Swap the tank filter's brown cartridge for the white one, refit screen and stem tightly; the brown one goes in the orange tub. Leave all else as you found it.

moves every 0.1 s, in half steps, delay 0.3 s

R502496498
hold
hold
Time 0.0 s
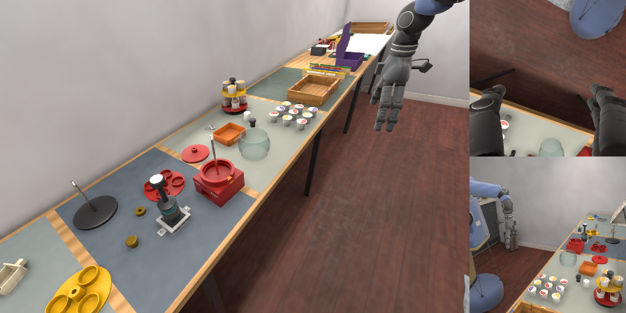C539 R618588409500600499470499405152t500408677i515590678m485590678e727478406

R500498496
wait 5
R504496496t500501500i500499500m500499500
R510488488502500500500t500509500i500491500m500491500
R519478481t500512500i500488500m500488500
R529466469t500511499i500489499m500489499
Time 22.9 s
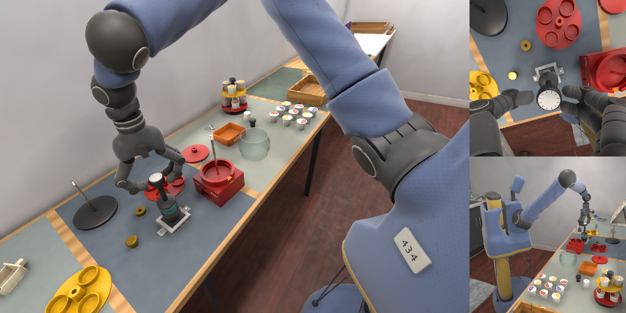C539 R445596349500600500589500546044t500466658i515533660m485533660e519482425

R502498500502594500500
R504496498502594500500e490518512
R504496498500592502500
R504498500500592502500
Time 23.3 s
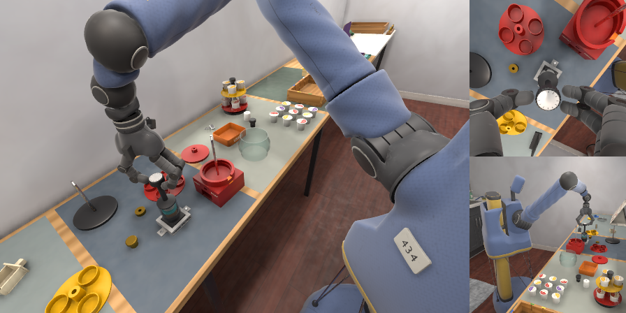C539 R445597349500600500597500475044t500466658i515533660m485533660e517486427

R504498500500594500500
R502498498500594500500e490518510
R502498498500592500500
R504498498500592500500
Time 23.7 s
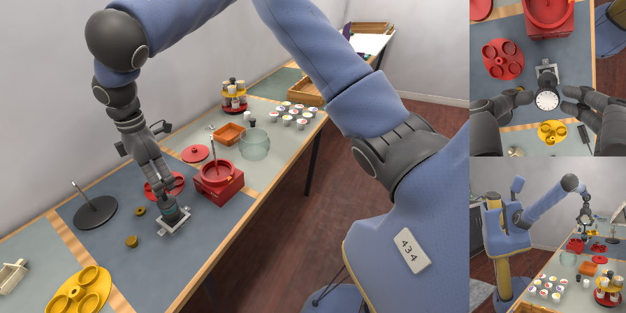C539 R445596349500600500557500418044t500466658i515533660m485533660e516489429

R504496498500592500500e492518510
R504496496500594500500
R502498496500594500500
R502498498502592500500e492516508
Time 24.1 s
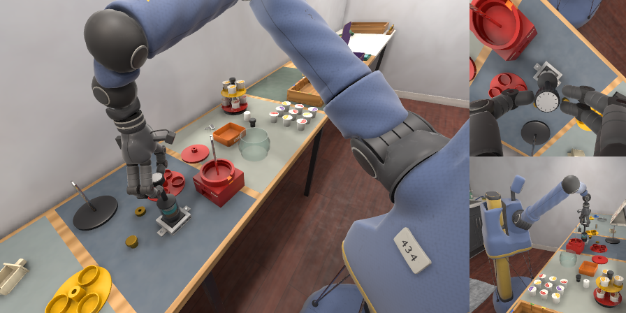C539 R445597349500600500489500401044t500466658i515533660m485533660e515491430

R502496498502584502500e498506502
R502496498500568502500e512478491
R504496498500546500500e517470487
R504496498500520500500
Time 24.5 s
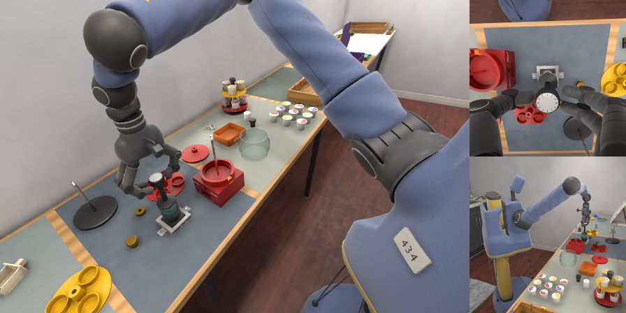C539 R445597349500600500427500432044t500466658i515533660m485533660e513494431

R502498498
hold
hold
Rt500507500i500495500m500495500
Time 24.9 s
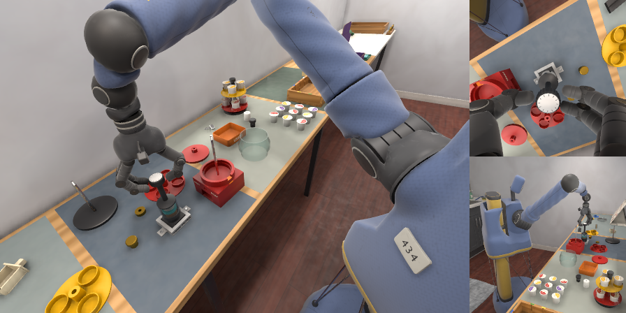C539 R445596349500600500408500462044t500466658i515533660m485533660e515489429

hold
hold
Rt500503500i500496500m500496500
Rt500497500i500496500m500501500
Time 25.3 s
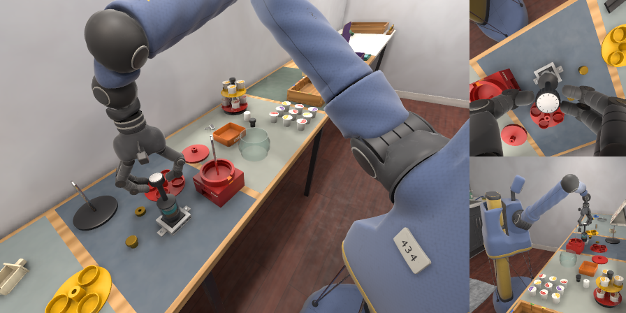C539 R445596349500600500408500462042t500467658i515532660m485532660e515489429

Ri500496500m500501500
Ri500496501
Ri500496500
Ri500495500
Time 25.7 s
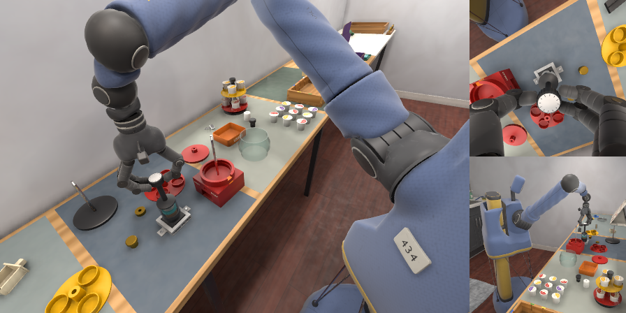C539 R445596349500600500408500462033t500471659i515526660m485528660e515489429

Rt500504499i500498499m500498499
Rt500509497i500496498m500494498
Rt500510497i500496498m500494498
R502496498500488500500i500494497m500494498
R502496498500466500500t500509497i500492497m500493498
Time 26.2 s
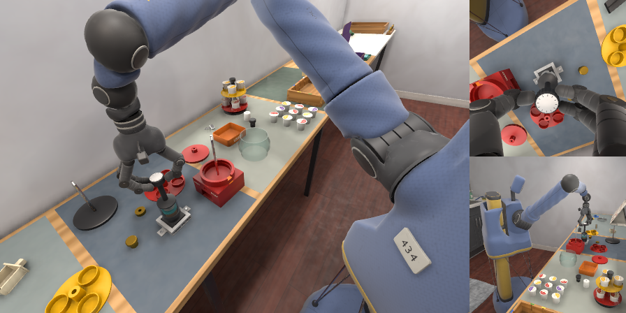C539 R445596349500600500408500462034t500469659i515522660m485529660e515489429

R502496500500442500500t500510496i500490496m500492498e510482490
R502496500500420500500t500512495i500489495m500491497
R502494498500408500500t500514493i500488494m500489496
R502496498500406500500t500516493i500487494m500488495
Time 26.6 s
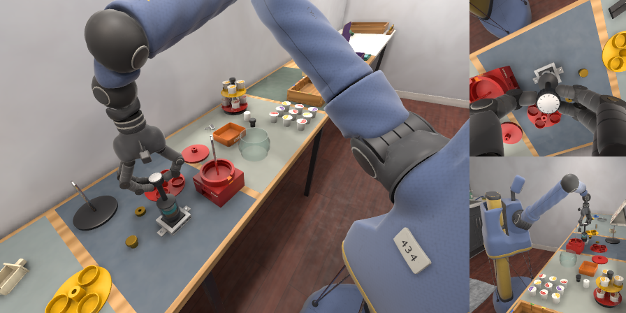C539 R445597349500600500413500451029t500472658i515522660m485527659e516489429

R502496500500406500500t500515493
R502496500500406500500t500516493i500485494m500486495
R500496498500406500500e502492494
R500496498500404500500
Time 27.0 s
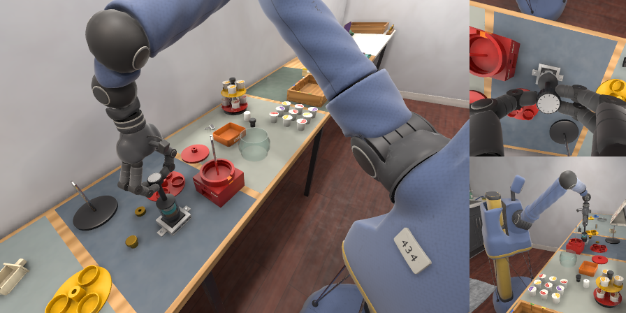C539 R445596349500600500461500408028t500473658i515521660m485526659e519483426

R500496498500404500500
R502496498500406500500
R502496498500406500500e504490490
R502496498500406500500
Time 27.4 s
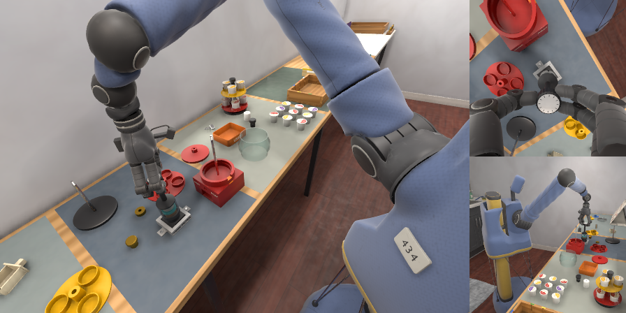C539 R445596349500600500531500405027t500473658i515521660m485526659e520480423

R502496498500406500500
R502496496500406500500
R502496496500404500500e504488488
R502496498500404500500
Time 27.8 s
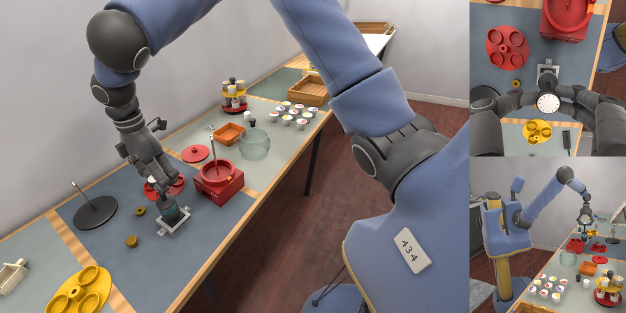C539 R445596349500600500586500449027t500473658i515521660m485526660e522476420

R502496498500406500500
R502496498500406500500
R502496498500406500500e506488488
R504496498500406500500
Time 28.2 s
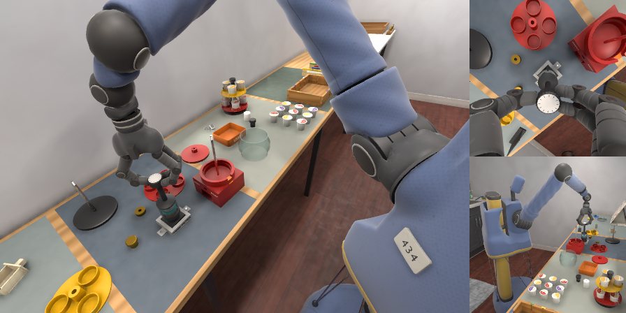C539 R445596349501600500598499519027t500473658i515521660m485526660e524472417

R504496496500406500500
R502494496500406500500
R502494498500404500500
R502496500500412500500e502500502
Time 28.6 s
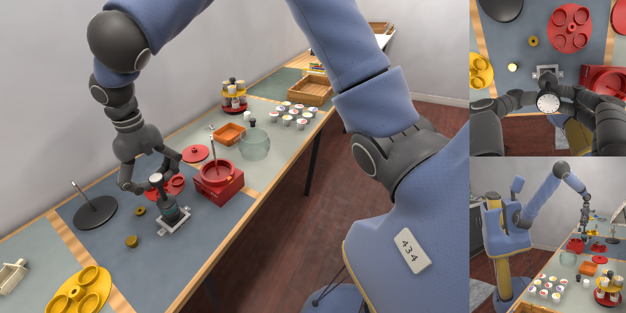C539 R445596348501600500561499579027t500473658i515521660m485526660e526468412

R504496498498430500500e489524530
R502490500498452500500e482536541
R502476500500478500500e486534537
R502462496e489530534
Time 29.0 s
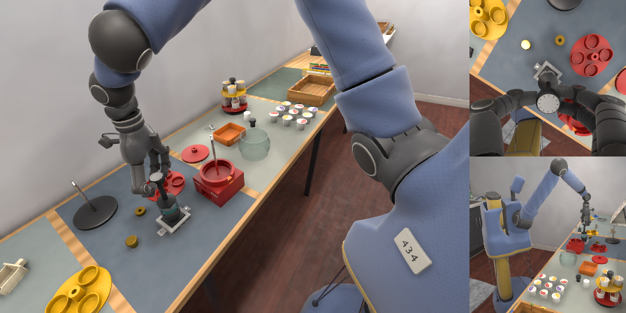C539 R445595348500600501496499600027t500473658i515521660m485526660e528465409

R504448494t500513494i500488494m500488495e489530534
R502446496e489530532
R502454498t500515493i500487493m500487494e491522520
R502470498t500516493i500486493m500486494e496508506
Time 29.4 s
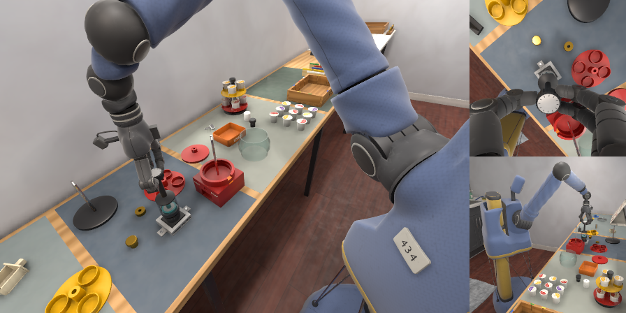C539 R445591348500600500474500597027t500473658i515521660m485526660e526471417

R502484496
hold
hold
R502498500
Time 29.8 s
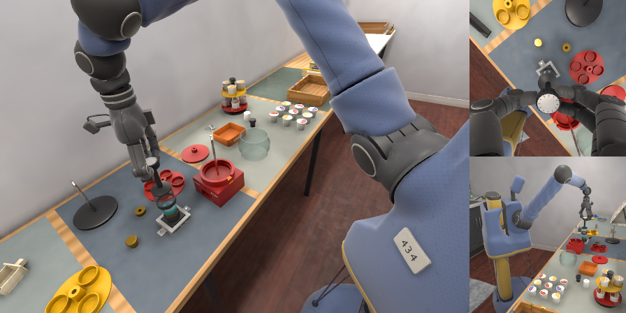C539 R445582348500600500474500597027t500473658i515521660m485526660e526475421

hold
R504498498
R520498495500502500500
R540496494500508500500
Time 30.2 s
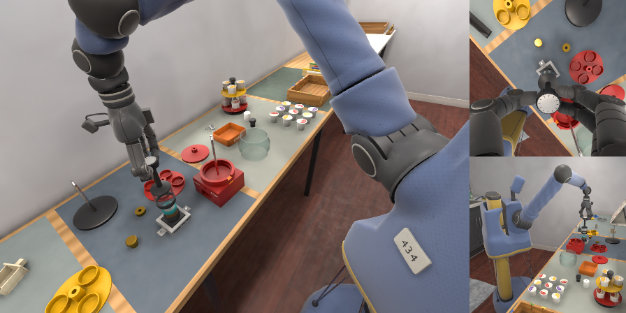C539 R445582348500600500475500597027t500473658i515521660m485526660e525475421

R568496491500518500500
R591500486500528500500
R603516484500536500500e526524547
R603538484500542500500e516534549
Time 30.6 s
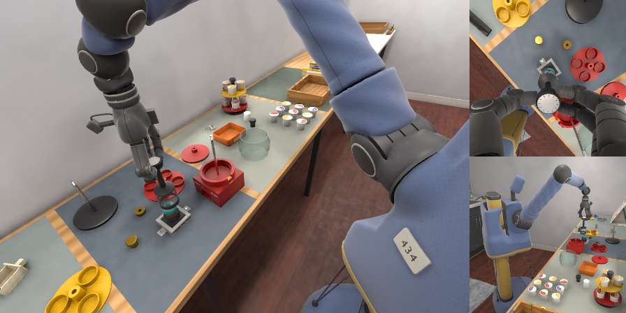C539 R449582348500600500477500597027t500473658i515521660m485526660e527475422

R579566487500542498500e494540540
R548584490498536498500
R522578493498522498500
R510560498500510498500
